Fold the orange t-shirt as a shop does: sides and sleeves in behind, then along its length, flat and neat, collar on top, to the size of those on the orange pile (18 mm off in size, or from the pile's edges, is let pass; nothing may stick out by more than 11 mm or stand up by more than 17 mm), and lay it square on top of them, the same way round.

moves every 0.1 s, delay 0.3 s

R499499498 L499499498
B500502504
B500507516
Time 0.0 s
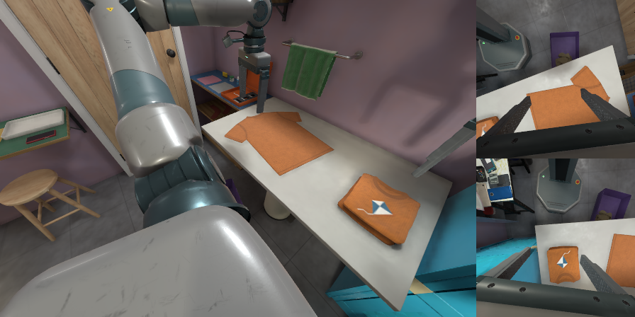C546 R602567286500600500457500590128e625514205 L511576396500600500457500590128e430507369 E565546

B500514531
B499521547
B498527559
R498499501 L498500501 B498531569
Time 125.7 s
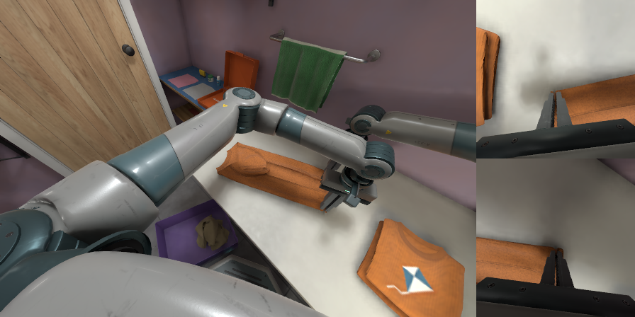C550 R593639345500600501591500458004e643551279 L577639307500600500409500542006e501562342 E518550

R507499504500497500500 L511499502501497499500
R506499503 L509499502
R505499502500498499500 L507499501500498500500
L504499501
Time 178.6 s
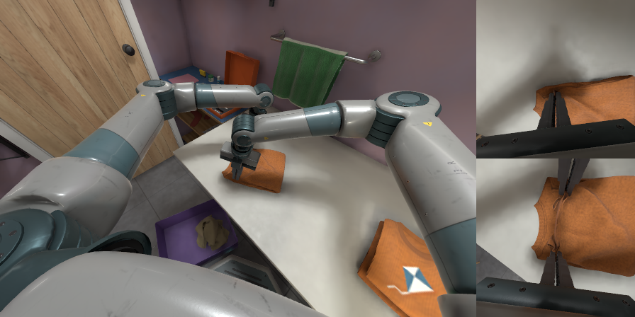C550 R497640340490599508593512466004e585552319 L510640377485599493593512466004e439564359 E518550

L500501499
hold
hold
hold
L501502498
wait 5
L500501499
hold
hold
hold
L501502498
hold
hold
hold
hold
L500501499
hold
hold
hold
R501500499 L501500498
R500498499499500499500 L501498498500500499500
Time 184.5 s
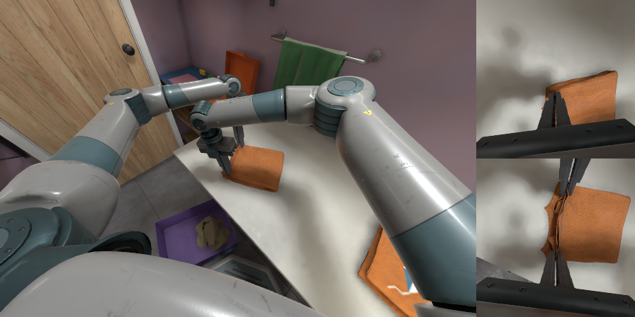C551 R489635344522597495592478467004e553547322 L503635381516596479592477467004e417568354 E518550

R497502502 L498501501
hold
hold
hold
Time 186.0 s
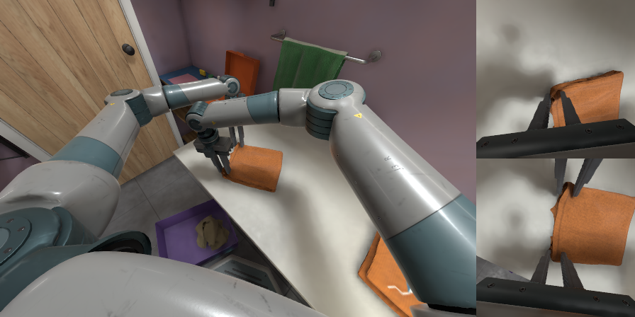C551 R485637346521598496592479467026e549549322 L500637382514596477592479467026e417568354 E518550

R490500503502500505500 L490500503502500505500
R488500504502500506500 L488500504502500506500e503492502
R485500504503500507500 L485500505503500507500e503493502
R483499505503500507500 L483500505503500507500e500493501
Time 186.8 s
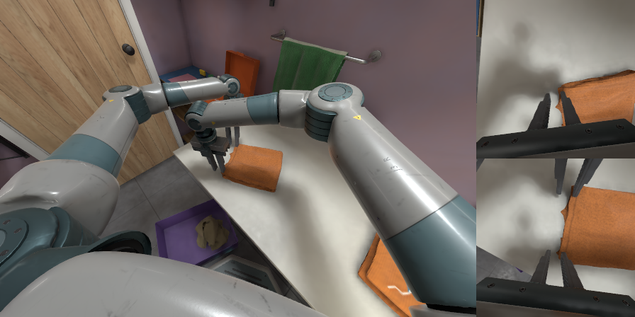C551 R479638348512599500593489466026e549550322 L493638385504598480593489466026e417566355 E518550

R497477501502500504500 L496477501502500504500
R502475498501500503503 L502474498501500503503
R508475496501500502500 L508475496501500503500
R513477494501500502500 L513477494500500502503
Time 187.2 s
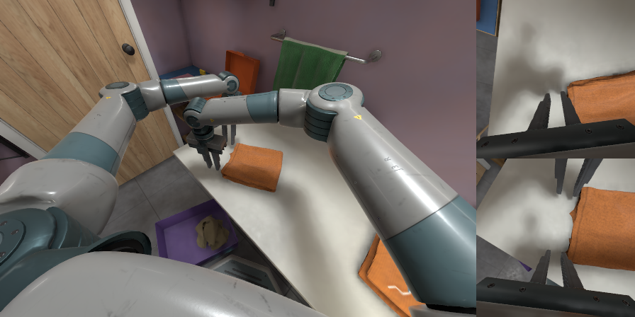C551 R474635350505600502594495466026e549549322 L488635386498598482594496466026e417563355 E518550

R517480493 L517480493
R520483492500500501505 L520483491500500501500
R522486491 L521486491
R522488491 L522488490500500501504
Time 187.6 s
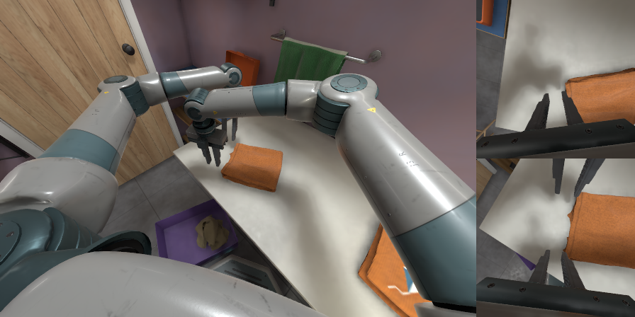C551 R475628349503600503594499466029e553545322 L490628386495599484594499466032e419559356 E518550

R522490491 L522490491
R521491491500500500503 L521491491e517493503
R520493491 L520493492e518496503
R519494492 L519494492501500500503e514495502
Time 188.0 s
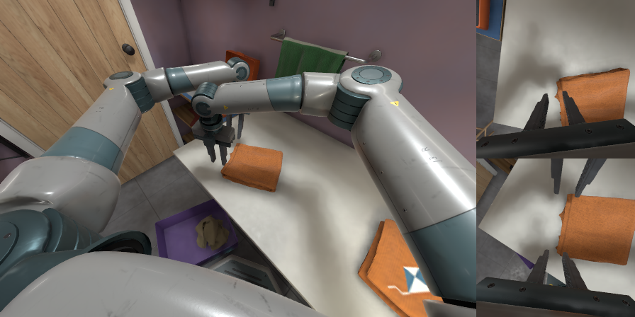C551 R481623347502600503594500466034e561541322 L496623384494598484594500466036e423557357 E518550

R517495493 L518495492e515499502
R516496493500500500503 L516496493
R514496494 L515496494
R512497494 L512497495
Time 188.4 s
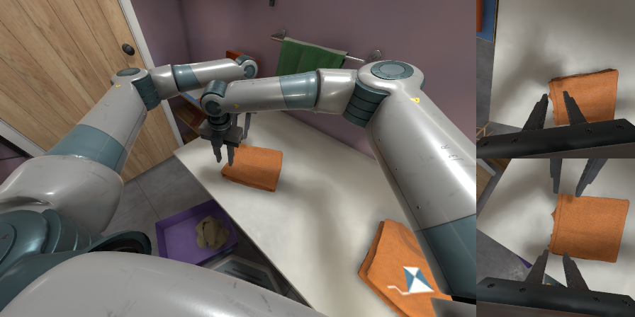C551 R487621345502600504594500466037e567539321 L502621381494598484594500466039e428556358 E518550

R509498496 L509498495
hold
hold
hold
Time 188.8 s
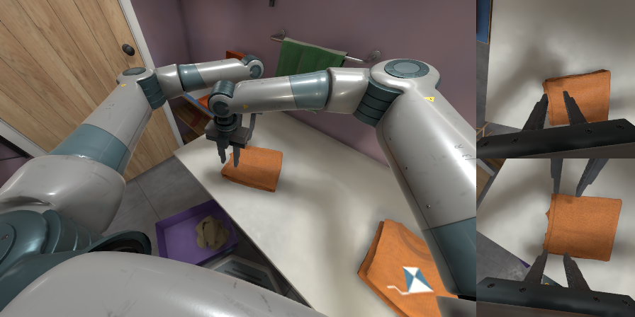C551 R492620343501600504594500466040e572539321 L506620380494599484594500466039e432555358 E518550

hold
R505499497 L504498498
R509498496499500500500 L508498497499500499503
R514498494 L514497495
R517497492499500500503 L517498494500500499500
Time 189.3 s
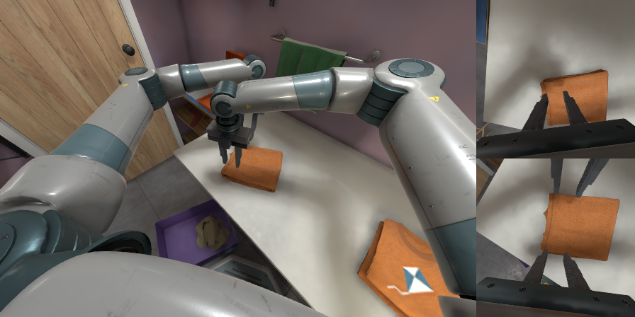C551 R493620343502600503594500466040e573538320 L508620379494599484594500466039e433555358 E518550

R520498491 L521498493
R522498490 L523498492501500500503
R525498489 L525497491501500500500
R527498489500500501504 L527498491
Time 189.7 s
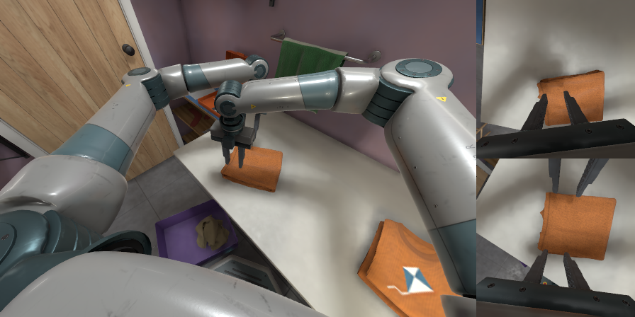C551 R496620342502600503594499466043e577538320 L511620378495598483594499466042e435556359 E518550

R529499488 L528499490502500500500
R529500487 L529500490502500500504e527498500
R530502487499500501500 L530502490
R530504487499501501504 L530503490502500501500
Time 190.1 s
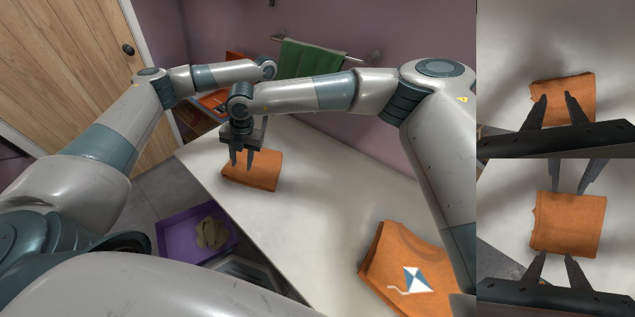C551 R503619339501600503594500466047e584538318 L518619376495599484594500466045e441556359 E518550

R530506487499501502500 L529505491502500501500
R528508487 L529507490503500501504
R527509488500500502500 L527509491503500501500
R525511489500500502504 L525511491503500501500
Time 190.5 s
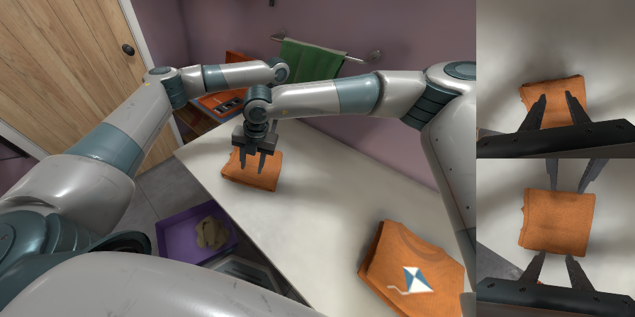C551 R513620335500600502594501466051e594538315 L527620374494599486594500466049e449555359 E518550

R524511490500500502500e528507487 L523511492
R522512490500500502500 L522511492502500502503
R520511491500500502500 L520511493502500502500
R517510492500500502500 L518510493
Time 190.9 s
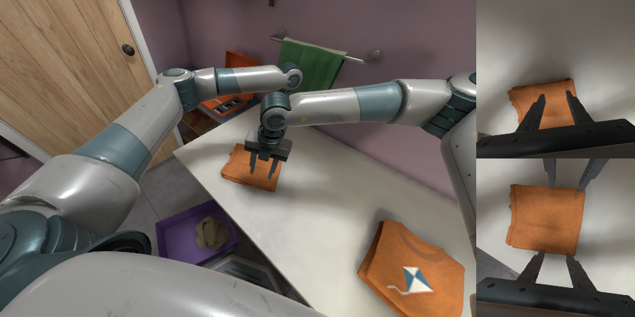C551 R521623332498600502594503465055e604540311 L536623371493599489594503466053e458556358 E518550

R515509493500500502500 L514509495502500501500
R512507494 L512507496
R508505496 L507504497
L504501498501500500500
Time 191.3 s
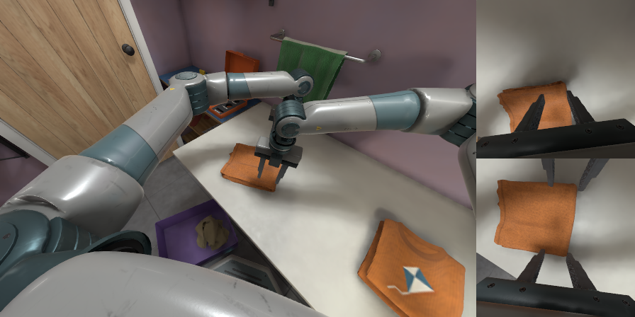C550 R528626329495600502594505465055e611542308 L542626369491599490594505466056e465558357 E518550

hold
L500499499
hold
hold
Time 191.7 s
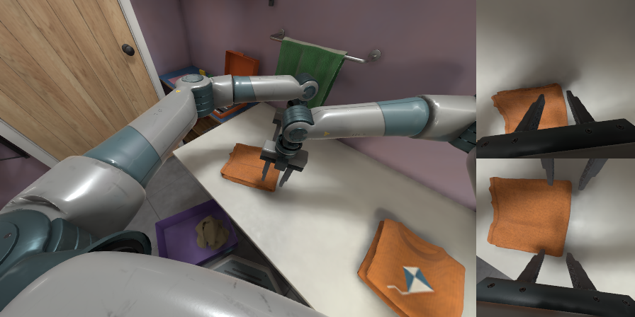C550 R531628328494600502594506465055e615544305 L545628368490599492594506466056e468559356 E518550

hold
hold
L498499499
R498499499
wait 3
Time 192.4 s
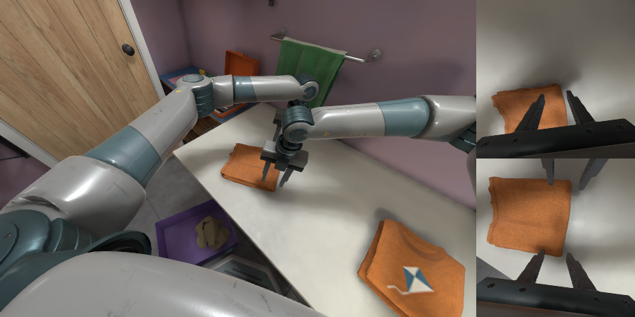C550 R531628328494600502594506465055e615544305 L545628368490599492594507466056e469559356 E518550

R500499500
hold
R500500500500500501500 L499501499
R500503499 L499503499
R500507499 L499507500501500501500e505500499
R500510499501500501500 L500510500e504504498
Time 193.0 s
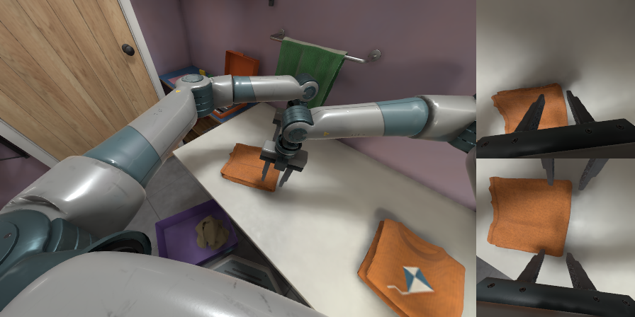C550 R531628328494600502594506465055e615544306 L545628368490599492594507466056e468559356 E518550

R499513499501499502500 L500513500e505506498
R499515499 L499515499501500502500e506510497
R499516499501499502500 L499516499e507508498
R500516500 L499516499e507509498
